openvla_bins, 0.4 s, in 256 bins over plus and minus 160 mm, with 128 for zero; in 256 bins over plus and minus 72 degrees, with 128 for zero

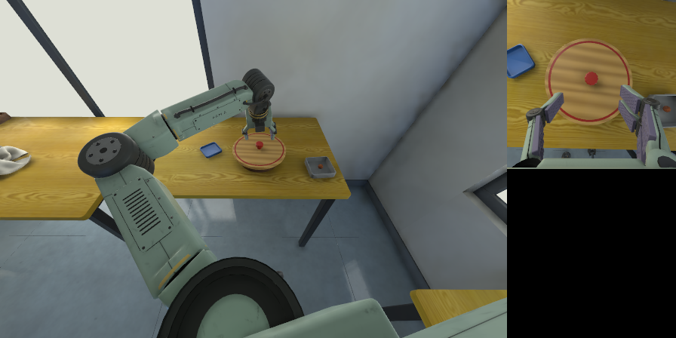R 23 -135 680, 5 33 94, 99 -10 -2, 90. Base. Camera 581, 0 -67 -74

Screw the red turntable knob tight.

126 132 98 152 125 113 192 128 128 128
